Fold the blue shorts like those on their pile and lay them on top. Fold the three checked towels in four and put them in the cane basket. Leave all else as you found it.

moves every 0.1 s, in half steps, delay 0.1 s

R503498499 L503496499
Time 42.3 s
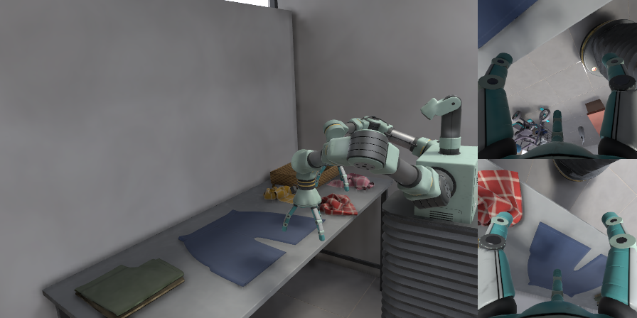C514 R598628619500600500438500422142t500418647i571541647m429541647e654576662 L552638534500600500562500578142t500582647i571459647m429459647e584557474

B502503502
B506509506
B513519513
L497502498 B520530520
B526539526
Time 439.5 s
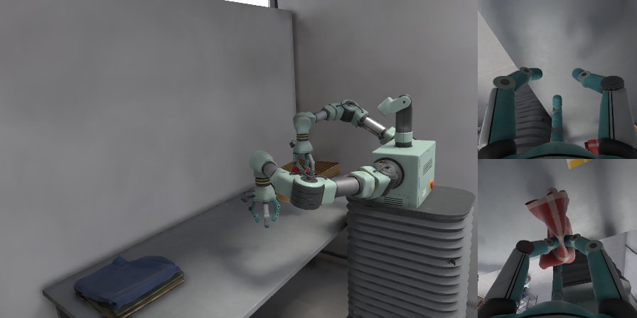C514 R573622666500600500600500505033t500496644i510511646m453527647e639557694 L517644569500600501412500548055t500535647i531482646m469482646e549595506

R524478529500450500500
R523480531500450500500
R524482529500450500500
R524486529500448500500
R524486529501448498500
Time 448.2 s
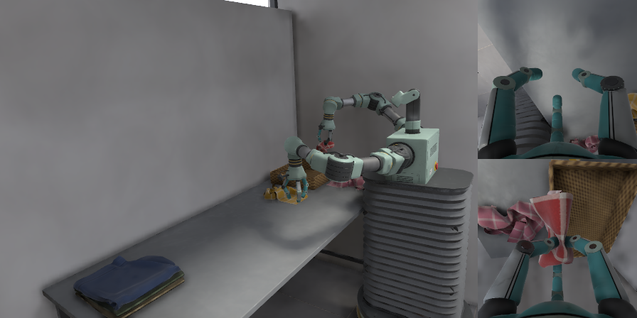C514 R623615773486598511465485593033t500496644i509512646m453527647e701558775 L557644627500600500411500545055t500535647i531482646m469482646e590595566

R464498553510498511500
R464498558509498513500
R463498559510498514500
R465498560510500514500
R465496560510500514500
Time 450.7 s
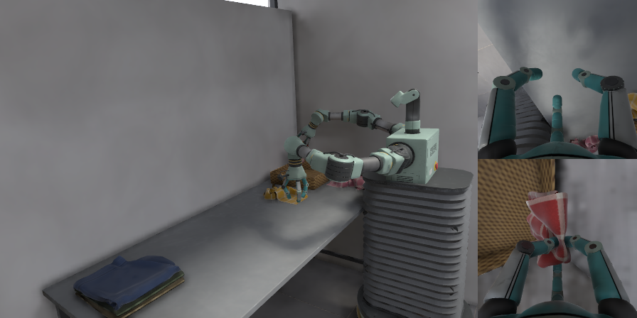C514 R597628833453580537476449582033t500496644i509512646m453527647e688585781 L557644627500600500411500545055t500535647i531482646m469482646e590595566

R504534512
R505526508501500503500
hold
R504506500
hold
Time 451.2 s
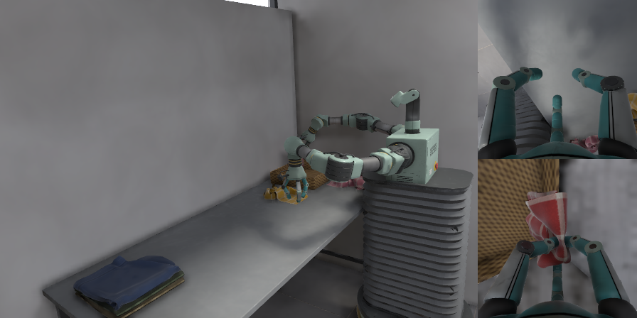C514 R597635836453580537477448582033t500496644i509512646m453527647e688588782 L557644627500600500411500545055t500535647i531482646m469482646e590595565

hold
hold
R504498498
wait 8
R503500499
R500504500
R499510502502500501500
R498514503503500502500
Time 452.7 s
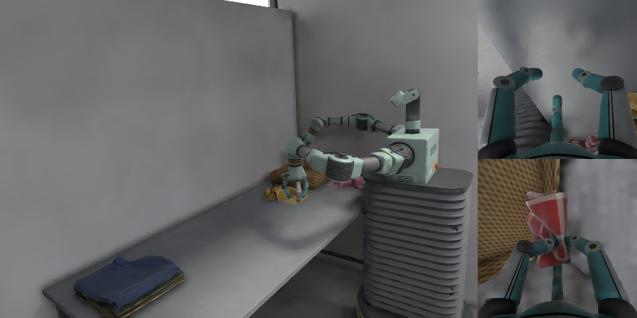C514 R596636836452580537477448582033t500496644i509512646m453527647e688589781 L557644627500600500411500545055t500535647i531482646m469482646e590595566

R497518505502500504500
R497522505504500505500
R498526503
R502526501
R508526495498500499500
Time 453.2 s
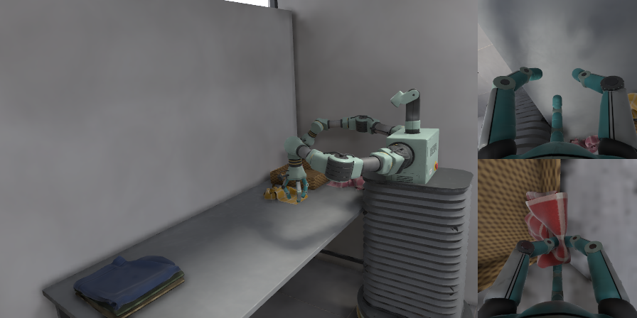C514 R595640837451578539478446581033t500496644i509512646m453527647e688592782 L557644627500600500411500545055t500535647i531482646m469482646e590595566

R515528491496500495500
R521528485494500491500
R526528481492500490500
R530524479490500489500
R531524477490500489500
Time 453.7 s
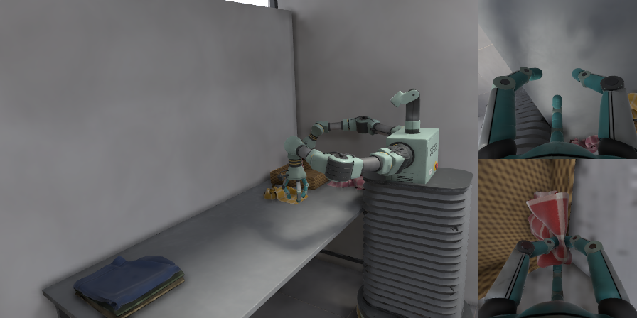C514 R598647834455582536476450583033t500496644i509512646m453527647e689593783 L557644627500600500411500545055t500535647i531482646m469482646e590595565

R532524480490500489500
R530524479490500489500
R526524481490500489500
R526522481491500487500
R525522483491500487500
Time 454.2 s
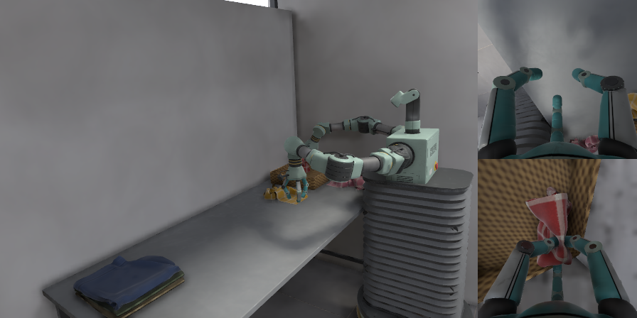C514 R604652830461587530472457586033t500496644i509512646m453527647e691593784 L557644627500600500411500545055t500535647i531482646m469482646e590595565

R526522481491500487500
R523522482490500489500
R523522482489500488500
R525522483489500488500
R525522483491500487500
